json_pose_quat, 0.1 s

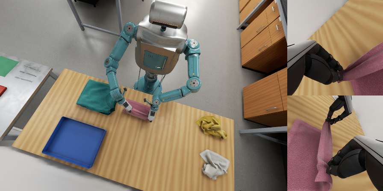R 575 -91 910, 0 0 -100, 48 88 0, 0, tips 15 36 125, 21 50 125, 5 49 124. L 591 108 893, 0 0 -100, -99 -15 0, 1, tips 11 -34 125, 21 -49 125, 5 -51 126. Base. Camera 797 39 1887, -37 -4 -93, -29 95 7
{"right": {"position": [0.575, -0.091, 0.910], "rotation": [0.001, 0.249, 0.969, 0.000], "gripper": 0.000, "thumb": [0.015, 0.036, 0.125], "index": [0.021, 0.050, 0.125], "middle": [0.005, 0.049, 0.124]}, "left": {"position": [0.591, 0.108, 0.893], "rotation": [0.000, 0.759, -0.652, 0.001], "gripper": 0.001, "thumb": [0.011, -0.034, 0.125], "index": [0.021, -0.049, 0.125], "middle": [0.005, -0.051, 0.126]}, "base": [0.000, 0.000, 0.000]}

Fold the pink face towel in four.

{"right": {"position": [0.557, -0.090, 0.903], "rotation": [0.001, 0.227, 0.974, 0.000], "thumb": [0.017, 0.057, 0.118], "index": [0.020, 0.038, 0.121], "middle": [0.005, 0.047, 0.123]}, "left": {"position": [0.576, 0.109, 0.886], "rotation": [0.000, 0.764, -0.645, 0.001], "gripper": 0.000, "thumb": [0.017, -0.054, 0.118], "index": [0.020, -0.037, 0.120], "middle": [0.005, -0.044, 0.122]}}
